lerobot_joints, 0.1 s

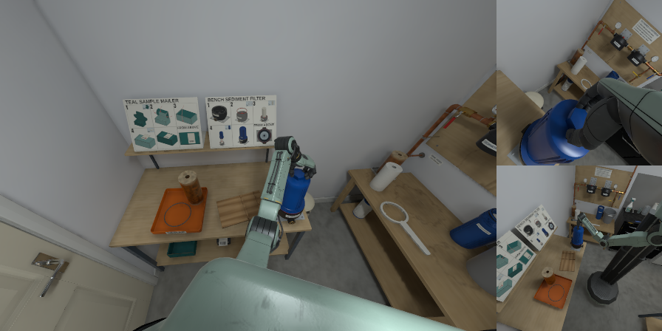R joints 93 42 77 -30 -95 48, -48 -695 373, 0 0 -100, -86 -50 0, 47, tips 23 24 148, 27 89 149, 5 92 149, -16 87 145. Torso joints 799. Base. Head -75 46. Camera 53 -78 1020, 19 -67 -72, -96 -27 0
{"j1.pos": 93.1, "j2.pos": 41.5, "j3.pos": 76.7, "j4.pos": -30.1, "j5.pos": -94.8, "j6.pos": 47.9, "grip.pos": 41, "thumb_x.pos": 22.7, "thumb_y.pos": 24.0, "thumb_z.pos": 148.4, "index_x.pos": 27.1, "index_y.pos": 88.7, "index_z.pos": 149.3, "middle_x.pos": 5.3, "middle_y.pos": 91.6, "middle_z.pos": 149.4, "ring_x.pos": -16.1, "ring_y.pos": 86.7, "ring_z.pos": 145.5, "t1.pos": 798.8, "forward.pos": 0.0, "left.pos": 0.0, "turn_left.pos": 0.0, "pan.pos": -74.5, "tilt.pos": 45.9}

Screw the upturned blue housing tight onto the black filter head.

{"j1.pos": 92.4, "j2.pos": 43.3, "j3.pos": 72.7, "j4.pos": -33.1, "j5.pos": -96.8, "j6.pos": 55.3, "grip.pos": 28, "thumb_x.pos": 20.7, "thumb_y.pos": 43.0, "thumb_z.pos": 144.4, "index_x.pos": 26.9, "index_y.pos": 82.5, "index_z.pos": 148.5, "middle_x.pos": 5.3, "middle_y.pos": 84.6, "middle_z.pos": 148.4, "ring_x.pos": -16.2, "ring_y.pos": 86.5, "ring_z.pos": 145.5, "t1.pos": 798.6, "forward.pos": 0.0, "left.pos": 0.0, "turn_left.pos": 0.0, "pan.pos": -74.4, "tilt.pos": 45.9}
